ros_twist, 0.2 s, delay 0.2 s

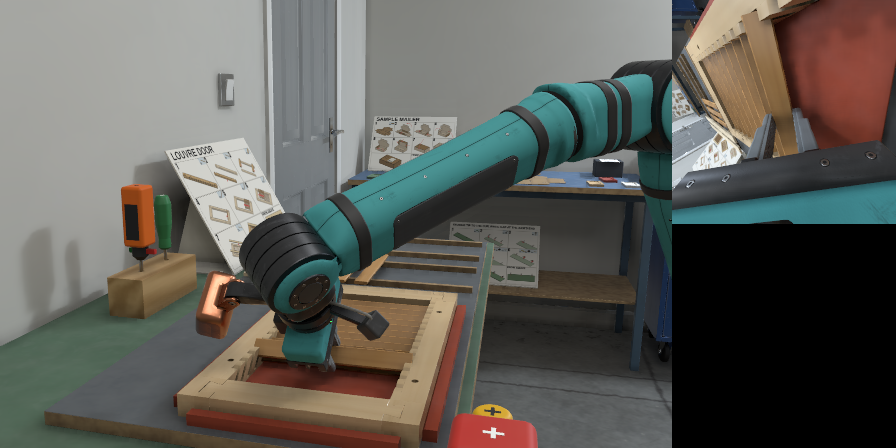R 735 234 50, -13 -68 -72, 13 71 -69, 25. Camera 662 1038 387, 8 -98 -20, -100 -8 0

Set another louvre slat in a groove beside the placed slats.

twist: {linear: {x: -0.001, y: 0.001, z: 0.002}, angular: {x: -0.01, y: -0.04, z: -0.01}}
gripper: {position: 0.040}
